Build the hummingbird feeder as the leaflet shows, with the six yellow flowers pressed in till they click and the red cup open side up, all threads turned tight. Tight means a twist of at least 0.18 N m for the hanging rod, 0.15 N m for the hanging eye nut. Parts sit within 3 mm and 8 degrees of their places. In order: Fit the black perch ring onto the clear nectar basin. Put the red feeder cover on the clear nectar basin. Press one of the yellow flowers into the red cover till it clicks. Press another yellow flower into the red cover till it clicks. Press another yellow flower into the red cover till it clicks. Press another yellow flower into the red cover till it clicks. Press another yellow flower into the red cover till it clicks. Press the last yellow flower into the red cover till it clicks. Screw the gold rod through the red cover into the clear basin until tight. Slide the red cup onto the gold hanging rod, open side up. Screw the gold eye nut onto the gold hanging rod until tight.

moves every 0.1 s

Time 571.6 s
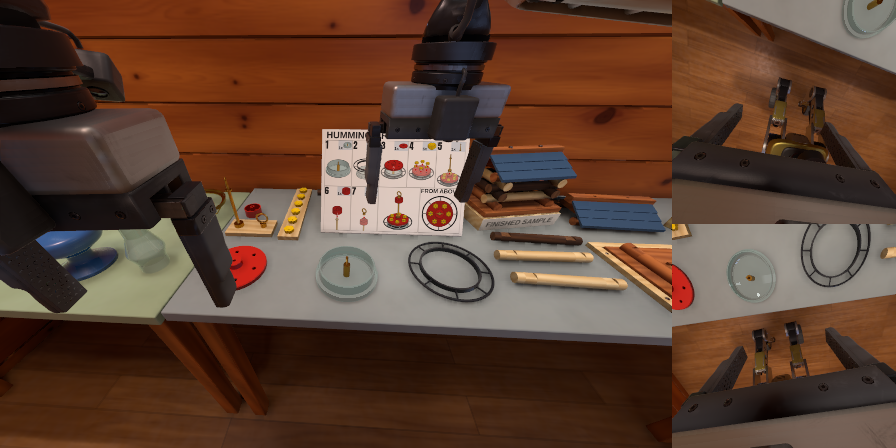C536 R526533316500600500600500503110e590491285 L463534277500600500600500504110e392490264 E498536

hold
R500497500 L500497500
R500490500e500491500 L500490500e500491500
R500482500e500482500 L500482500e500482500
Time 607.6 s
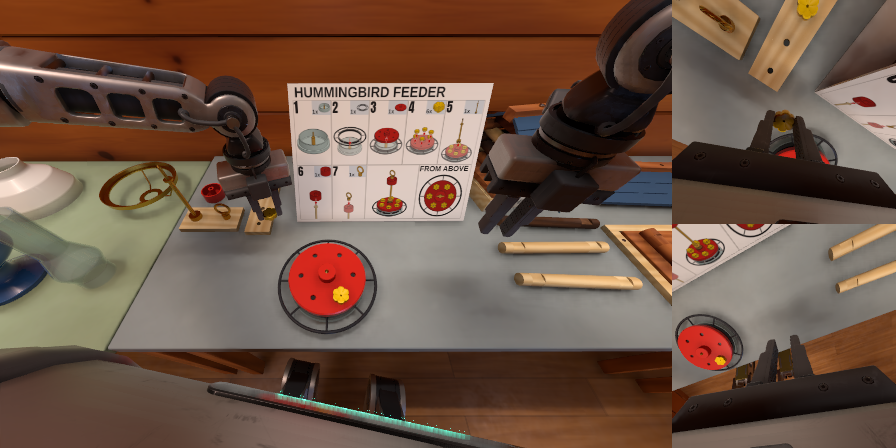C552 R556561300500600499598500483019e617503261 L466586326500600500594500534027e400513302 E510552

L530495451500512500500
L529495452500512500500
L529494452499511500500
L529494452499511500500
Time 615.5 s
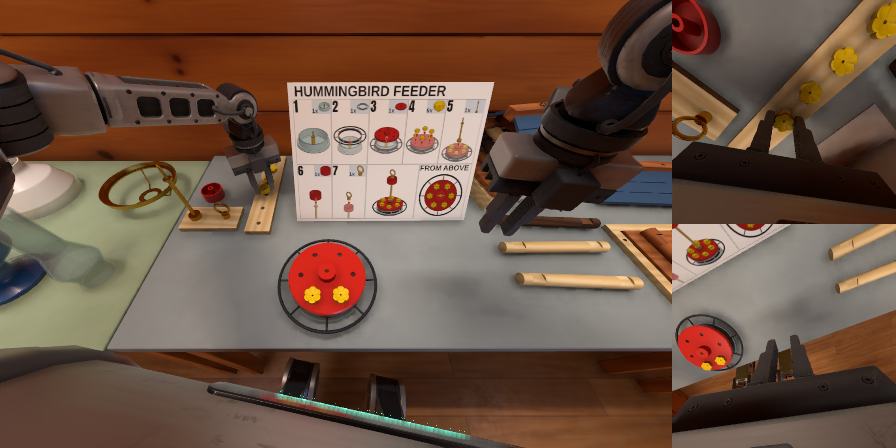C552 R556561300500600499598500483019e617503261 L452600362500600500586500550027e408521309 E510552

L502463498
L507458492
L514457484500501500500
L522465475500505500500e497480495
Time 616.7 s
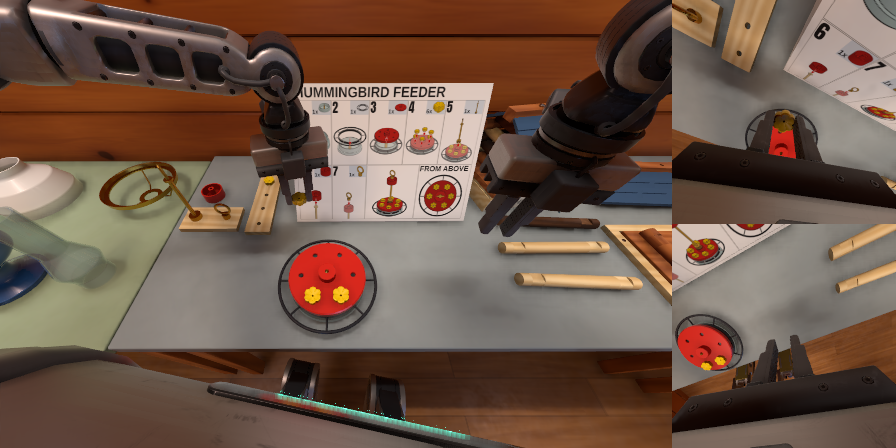C552 R556561300500600499598500483019e617503261 L483575326500600500597500523027e414507310 E510552

L535500460499510500500
L535500461499510499500
L535501461500509499500
L532508465500509500500e536497508
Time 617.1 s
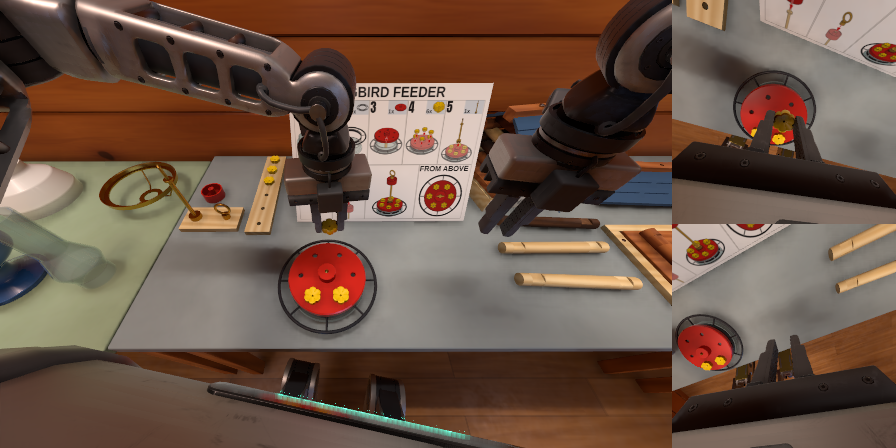C552 R556561300500600499598500483019e617503261 L498575309500600500600500509027e428505314 E510552

L526516470500509500500
L518524479
L511529487
L505527494
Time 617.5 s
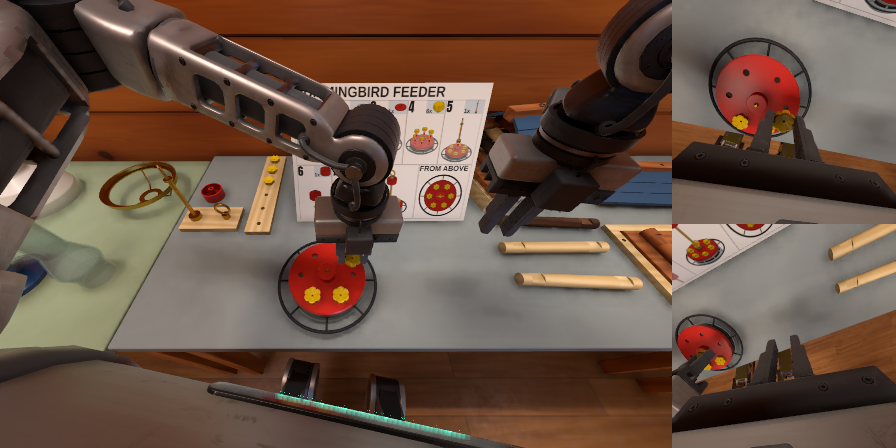C552 R556561300500600499598500483019e617503261 L507584299500600500600500501027e440508317 E510552

L502521499
L500512500
L500504500
hold
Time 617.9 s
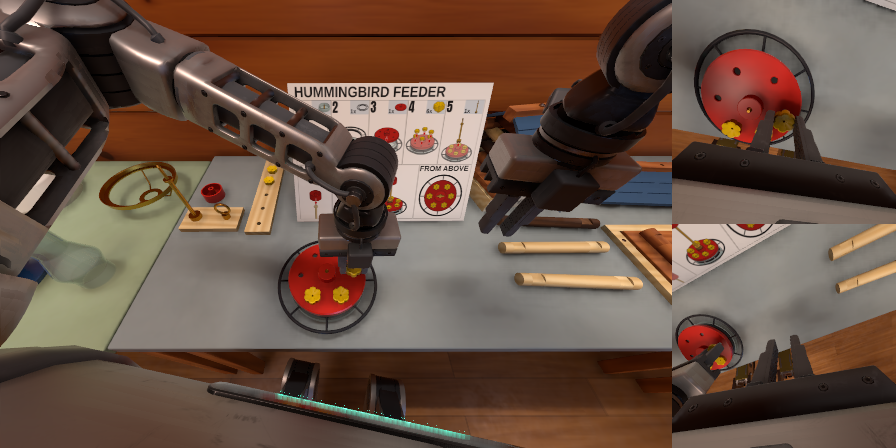C552 R556561300500600499598500483019e617503261 L507590299500600500600500502027e441512317 E510552

hold
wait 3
L501505501
L501510501
L500512501
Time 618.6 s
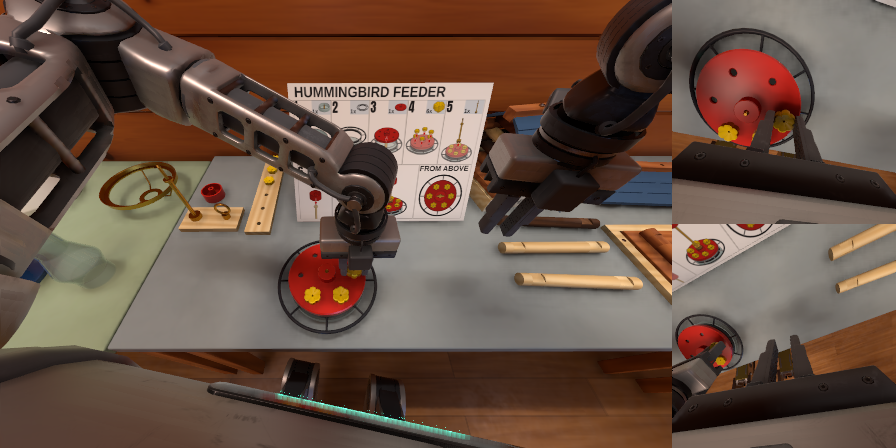C552 R556561300500600499598500483019e617503261 L508593299500600500600500502027e442513318 E510552

L500511500
L500511500
L500511500
L500509500
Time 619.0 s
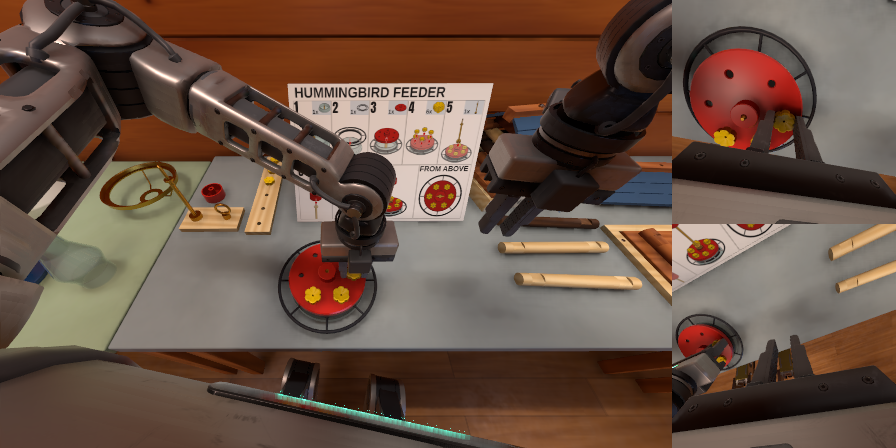C552 R557561300500600500598500483019e617503261 L508595300500600500600500502027e443515318 E510552

L500508500
L500504500
L500499500
hold
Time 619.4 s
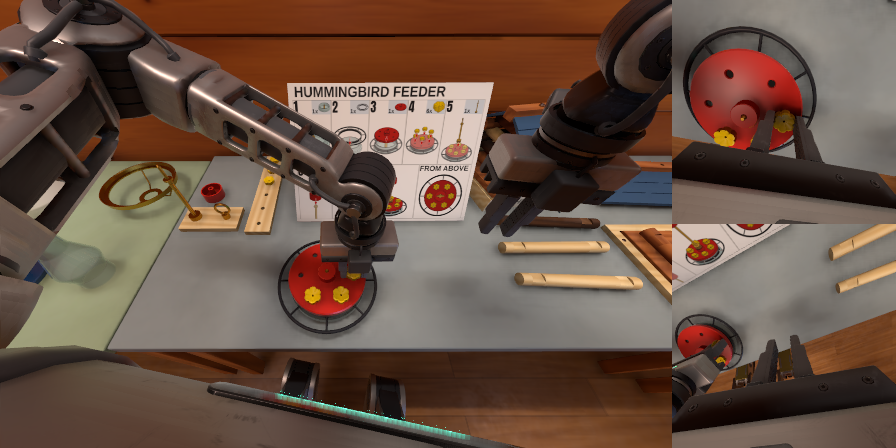C552 R556561300500600499598500483019e617503261 L508595299500600500600500502027e442515318 E510552

L500498500
hold
L500499500
hold
L500500500500501500512
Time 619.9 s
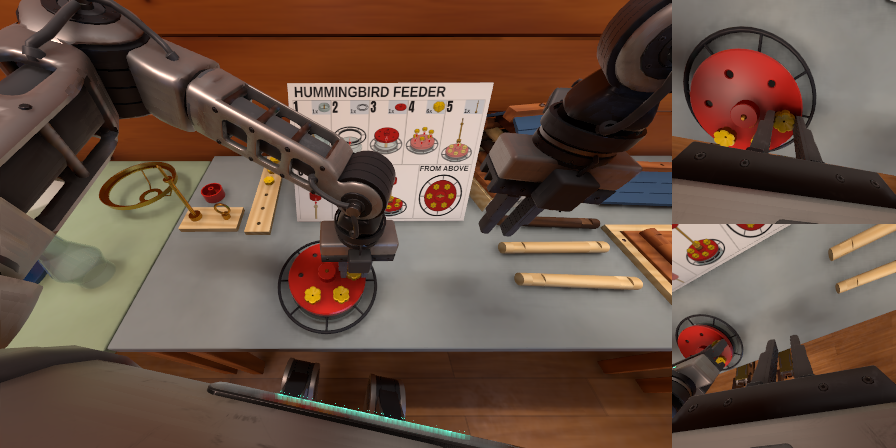C552 R556561300500600499598500483019e617503261 L508595299500600500600500502027e442515318 E510552

hold
hold
hold
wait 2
L500489500500499501500
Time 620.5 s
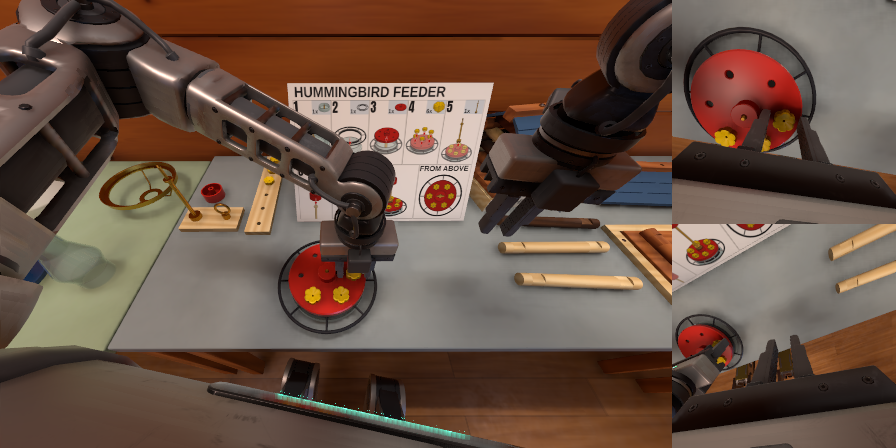C552 R556561300500600499598500483019e617503261 L508594299500600500600500501039e442515318 E510552

L500477500e500482497
L500466500e495477496
L499458501
L497451503
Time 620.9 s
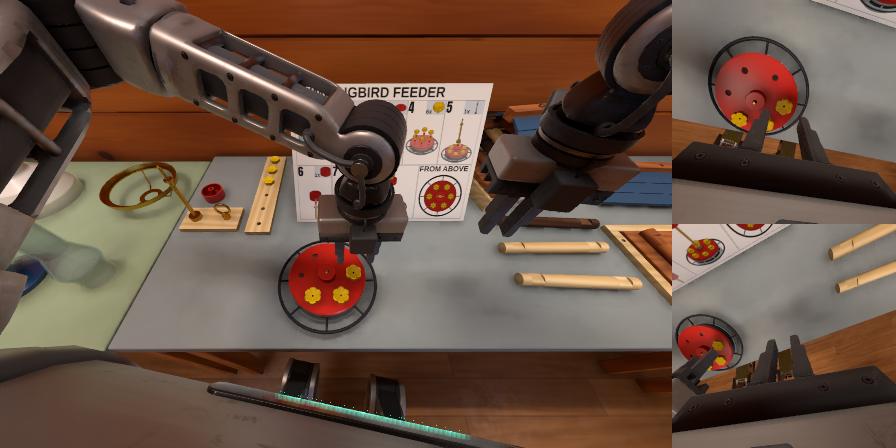C552 R556561300500600499598500483019e617503261 L508581300500600500600500502039e440507316 E510552

L496448506
L493447510
L489449515500500500504
L485453521
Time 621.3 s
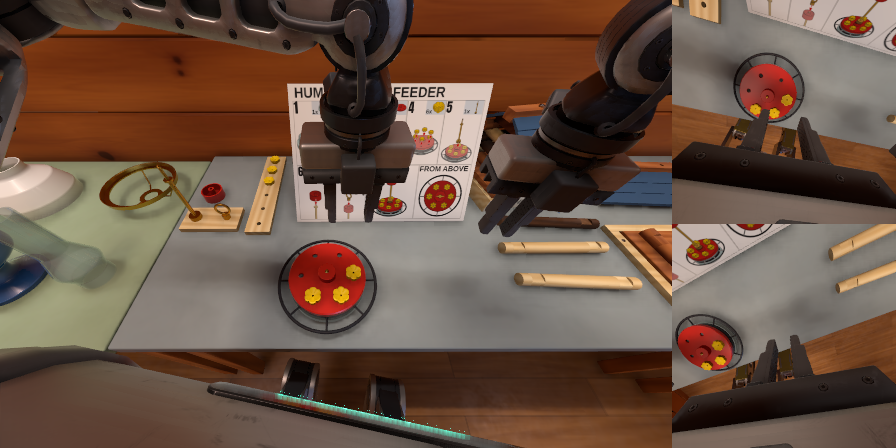C552 R556561300500600499598500483019e617503261 L504556305500600500600500502043e433497313 E510552

L481457526e479486489
L477464532e478490490
L473470536
L470478540
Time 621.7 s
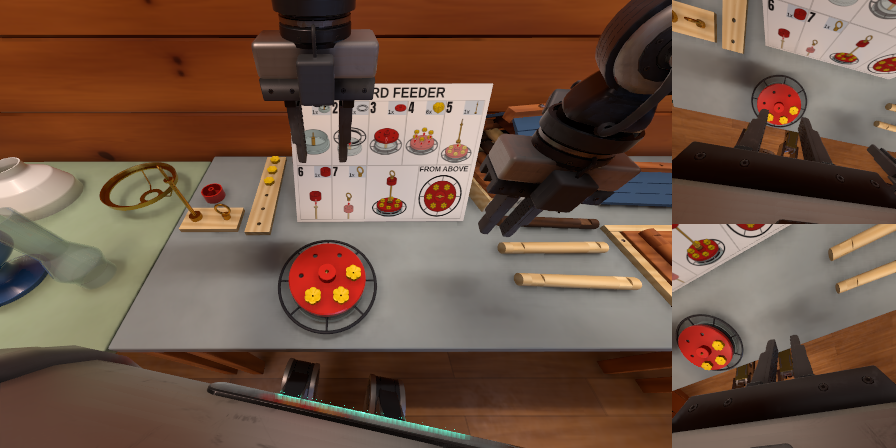C552 R556561300500600499598500483019e617503261 L493541319500600500600500501043e423494309 E510552

L469484542
L468491543
L467495544
L467500545
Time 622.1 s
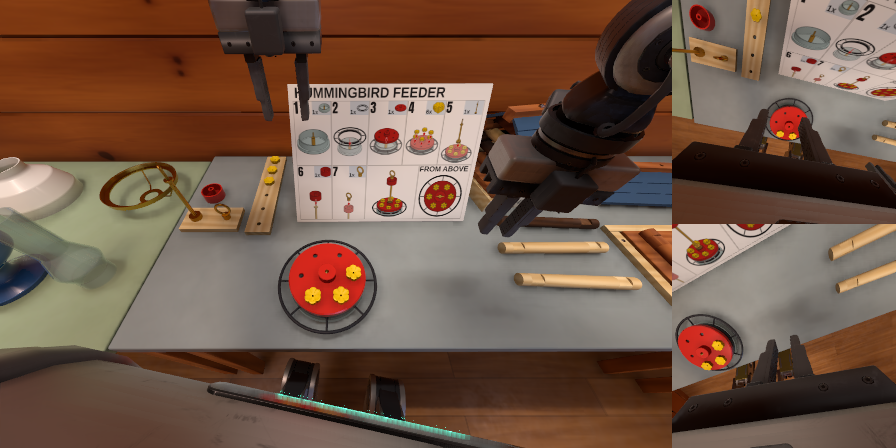C552 R556561300500600499598500483019e617503261 L479537338500600500600500502043e416497307 E510552

L467503544e493506499
L468509543e496506500
L469513543
L470521541
